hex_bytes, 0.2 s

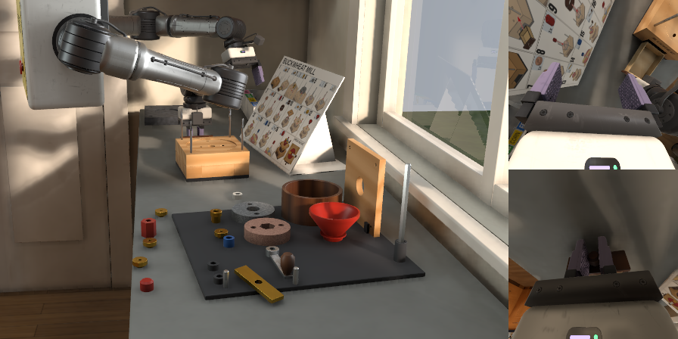R -170 535 2003, 2 100 -4, 96 0 27, 19. L -20 362 2071, 28 88 -39, -81 0 -58, 94. Base. Camera 563, 1 30 95, 100 -2 0

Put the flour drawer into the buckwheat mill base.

7D0806803800800800FF4800800800800800800000800800800
